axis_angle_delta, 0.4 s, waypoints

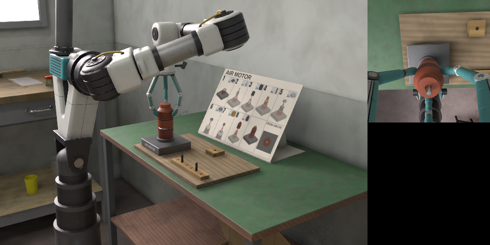R 369 -8 975, 0 0 -100, -53 -85 0, 54, tips 0 -33 199, 28 17 199, -29 17 199. Camera -433 -1378 1424, 52 80 -30, 84 -54 0

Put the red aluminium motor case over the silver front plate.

position: 0.1 0.0 -0.2; rotation: 0.00 0.00 -1.00 60.1; gripper: 3.9; thumb: 0.0 1.5 -0.3; index: -1.8 -1.2 -0.5; middle: 2.0 -1.2 -0.6
